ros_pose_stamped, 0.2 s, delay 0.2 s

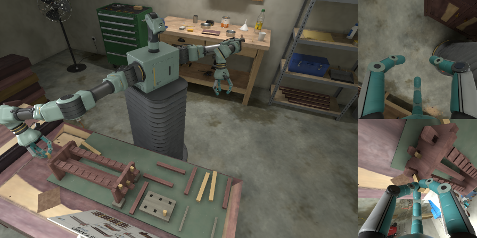R 70 -731 189, 34 18 -92, 85 37 38, 4, tips 0 -5 145, 12 5 146, -11 6 146. L 386 238 273, 25 -5 -97, -14 -99 2, 59, tips 0 37 146, 33 -19 147, -33 -19 147. Base. Camera 934 -697 969, -52 53 -67, 70 72 3
right_pose: {position: {x: 0.0702, y: -0.7309, z: 0.1893}, orientation: {x: 0.535, y: 0.822, z: 0.170, w: 0.096}}
right_gripper: {position: 0.0042}
right_thumb: {thumb_x: 0.0000, thumb_y: -0.0047, thumb_z: 0.1448}
right_index: {index_x: 0.0120, index_y: 0.0054, index_z: 0.1458}
right_middle: {middle_x: -0.0111, middle_y: 0.0056, middle_z: 0.1456}
left_pose: {position: {x: 0.3858, y: 0.2384, z: 0.2734}, orientation: {x: 0.989, y: -0.069, z: 0.130, w: 0.017}}
left_gripper: {position: 0.0593}
left_thumb: {thumb_x: 0.0000, thumb_y: 0.0373, thumb_z: 0.1462}
left_index: {index_x: 0.0328, index_y: -0.0188, index_z: 0.1467}
left_middle: {middle_x: -0.0328, middle_y: -0.0188, middle_z: 0.1467}
base: {forward: 0.0000, left: 0.0000, turn_left: 0.000}

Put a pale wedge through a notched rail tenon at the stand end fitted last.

right_pose: {position: {x: 0.0706, y: -0.7310, z: 0.1826}, orientation: {x: 0.535, y: 0.822, z: 0.170, w: 0.095}}
right_gripper: {position: 0.0000}
right_thumb: {thumb_x: 0.0000, thumb_y: -0.0016, thumb_z: 0.1428}
right_index: {index_x: 0.0001, index_y: 0.0022, index_z: 0.1398}
right_middle: {middle_x: -0.0001, middle_y: 0.0026, middle_z: 0.1396}
left_pose: {position: {x: 0.3858, y: 0.2384, z: 0.2734}, orientation: {x: 0.989, y: -0.069, z: 0.131, w: 0.017}}
left_gripper: {position: 0.0597}
left_thumb: {thumb_x: 0.0000, thumb_y: 0.0375, thumb_z: 0.1463}
left_index: {index_x: 0.0329, index_y: -0.0188, index_z: 0.1468}
left_middle: {middle_x: -0.0329, middle_y: -0.0188, middle_z: 0.1468}
base: {forward: -0.0001, left: -0.0001, turn_left: 0.000}
